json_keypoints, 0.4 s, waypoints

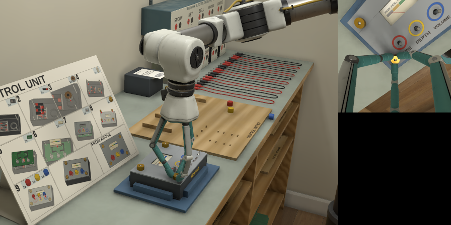R 410 276 67, 0 0 -100, -95 -32 0, 10, tips 0 -9 198, 10 6 199, -12 7 199. Base. Camera 45 1179 616, 37 -85 -37, -91 -41 5
{"arm": {"points": [410.0, 276.3, 187.4, 424.4, 280.7, 67.5, 395.8, 271.2, 67.4], "thumb": [0.0, -9.1, 198.1], "index": [9.8, 5.7, 198.8], "middle": [-12.0, 7.3, 199.1]}, "base": [0.0, 0.0, 0.000]}

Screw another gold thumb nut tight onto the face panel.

{"arm": {"points": [408.3, 277.7, 188.3, 423.2, 282.6, 68.3, 393.4, 272.3, 68.3], "thumb": [0.0, -10.5, 198.2], "index": [11.2, 6.6, 198.9], "middle": [-13.1, 7.3, 199.1]}, "base": [0.0, 0.6, 0.000]}
